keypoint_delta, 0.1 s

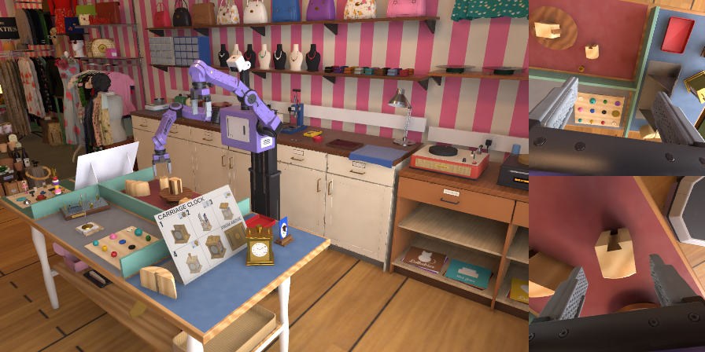R -662 815 2305, 0 100 0, 92 0 40, 79. L -320 367 1915, 0 100 0, 74 0 -67, 94. Base. Camera 934, -1 35 94, 100 2 0

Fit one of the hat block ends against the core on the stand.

R500502500 L500500500 B500500500
